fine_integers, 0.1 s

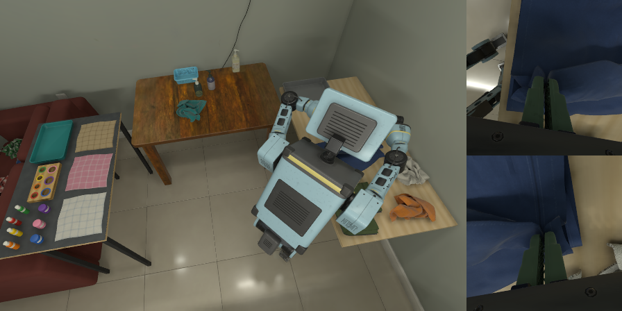R 691 -135 892, 0 0 -100, 79 -61 0, 4. L 400 79 972, 1 1 -100, 80 -60 1, 4. Base. Camera -613 -131 2207, 38 40 -83, 68 -73 -4
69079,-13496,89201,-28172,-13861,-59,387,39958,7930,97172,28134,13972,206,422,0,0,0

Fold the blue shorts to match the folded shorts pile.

69293,-13194,89196,-28180,-13877,-68,536,40001,7971,97171,28123,13978,186,0,-143,-238,1
